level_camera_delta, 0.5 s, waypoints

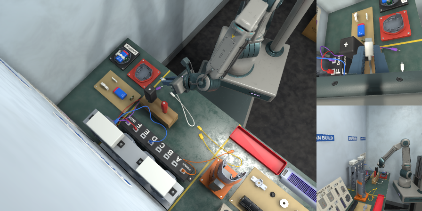R -20 1097 510, -70 63 33, 62 30 73, 15. Camera 1351, -5 94 34, 100 5 0

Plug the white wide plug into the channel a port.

R490369504476511508485
